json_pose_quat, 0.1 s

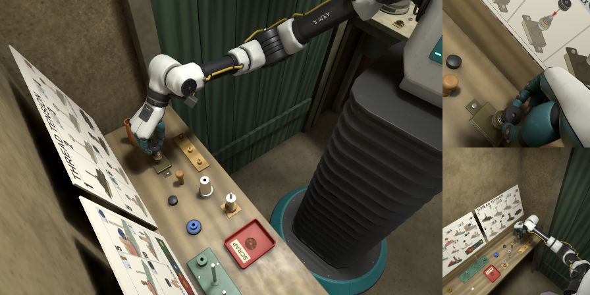R 508 -486 88, 0 0 -100, 100 9 1, 13, tips 15 27 125, 15 67 126, 6 43 74, -10 40 66, -21 39 59. Base. Camera 727 17 774, -41 -43 -80, -71 71 -1
{"arm": {"position": [0.508, -0.486, 0.088], "rotation": [0.001, 0.673, 0.740, 0.002], "gripper": 0.013, "thumb": [0.015, 0.027, 0.125], "index": [0.015, 0.067, 0.126], "middle": [0.006, 0.043, 0.074], "ring": [-0.010, 0.040, 0.066], "little": [-0.021, 0.039, 0.059]}, "base": [0.000, 0.000, 0.000]}

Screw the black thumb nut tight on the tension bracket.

{"arm": {"gripper": 0.000, "thumb": [0.017, 0.046, 0.119], "index": [0.018, 0.048, 0.119], "middle": [0.006, 0.043, 0.072], "ring": [-0.010, 0.040, 0.063], "little": [-0.021, 0.039, 0.057]}, "base": [0.000, 0.000, -0.001]}
